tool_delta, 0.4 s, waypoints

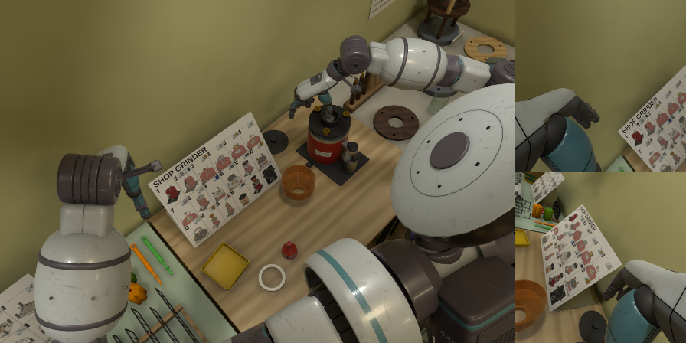R 93 943 810, -3 100 -2, -100 -3 3, 69, tips 22 -3 153, 22 117 155, 9 55 93. L -342 699 410, 0 100 0, 45 0 -89, 119, tips 21 14 152, 30 -130 154, 6 -130 154. Base. Camera 1208, -7 85 53, 100 9 0

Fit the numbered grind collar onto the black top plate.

R631548547501502460501t499500500i500502500m500500499 L500500500 B500500500
